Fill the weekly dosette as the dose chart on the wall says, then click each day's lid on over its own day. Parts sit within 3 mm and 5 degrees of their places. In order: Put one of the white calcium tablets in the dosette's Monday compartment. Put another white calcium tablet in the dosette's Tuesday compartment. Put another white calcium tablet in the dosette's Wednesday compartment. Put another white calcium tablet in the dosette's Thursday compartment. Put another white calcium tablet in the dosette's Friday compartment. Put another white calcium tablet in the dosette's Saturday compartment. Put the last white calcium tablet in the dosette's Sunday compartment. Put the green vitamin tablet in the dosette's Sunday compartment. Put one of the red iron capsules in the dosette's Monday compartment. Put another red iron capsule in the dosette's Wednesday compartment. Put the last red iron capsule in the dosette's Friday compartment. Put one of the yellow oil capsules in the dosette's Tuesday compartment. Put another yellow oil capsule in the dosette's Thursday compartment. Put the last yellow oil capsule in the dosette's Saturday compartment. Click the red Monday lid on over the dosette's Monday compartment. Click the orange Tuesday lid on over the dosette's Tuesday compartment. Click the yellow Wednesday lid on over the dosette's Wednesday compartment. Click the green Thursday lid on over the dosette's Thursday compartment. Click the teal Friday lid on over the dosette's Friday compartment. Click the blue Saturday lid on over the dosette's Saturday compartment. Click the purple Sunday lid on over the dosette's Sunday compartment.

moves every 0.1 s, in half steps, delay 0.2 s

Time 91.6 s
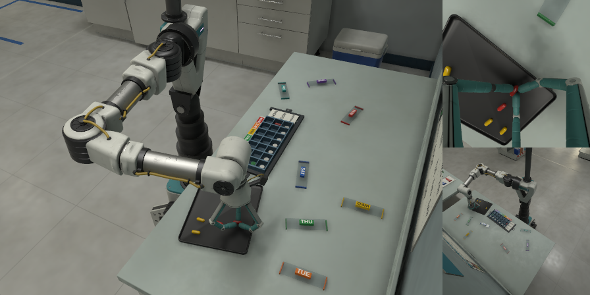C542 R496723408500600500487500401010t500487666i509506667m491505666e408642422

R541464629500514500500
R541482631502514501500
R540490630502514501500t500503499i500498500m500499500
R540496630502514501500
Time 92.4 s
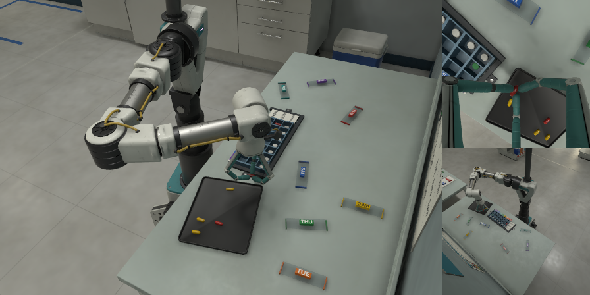C542 R510714446500600500472500404010t500488666i510506667m491505667e429643416

R541498629500514500500
R541498629500514500500
R540498630501514498500
R540498630503514499500
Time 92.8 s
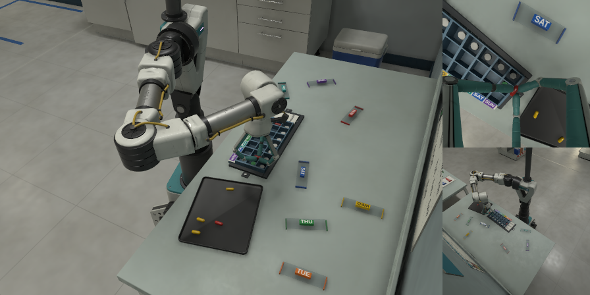C542 R516714464500600499466499406010t500488666i510506667m491505667e443643414

R540498630503514499500e637504527
R538498622503514499500
R534500610500514500500
R526504586500512500500
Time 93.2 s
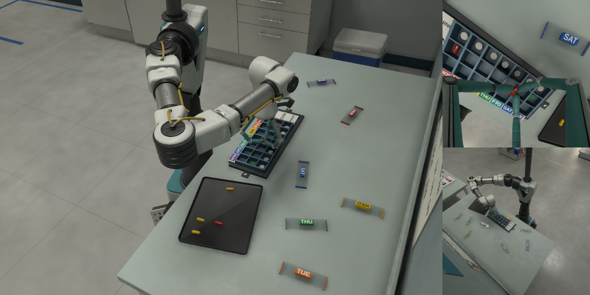C542 R522714483500600500459500409010t500488666i510506667m491505667e465645416

R518512561
R509520537501506498500
R502522518
R499516509
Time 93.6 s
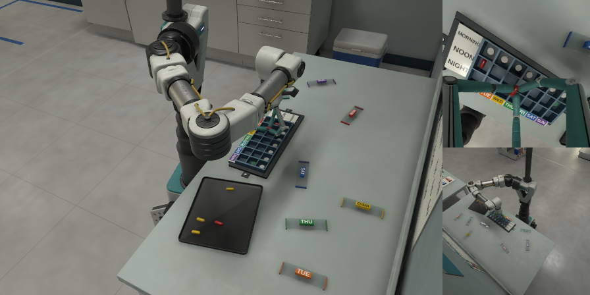C542 R527715498500600499453499412010t500488666i510505667m491505667e483645422

R498508503
hold
hold
hold
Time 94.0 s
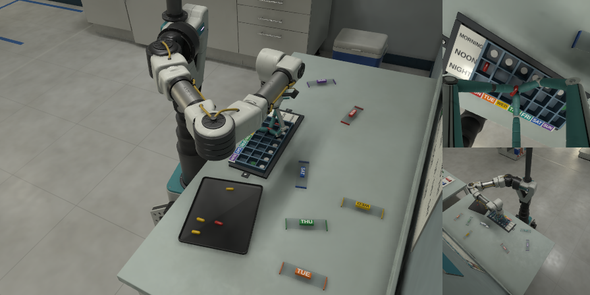C542 R528718500500600500452500412010t500488666i510505667m491505667e485647423

R502510501499498502500
R503522499
R503530499
R502528501500498500500
R499518502
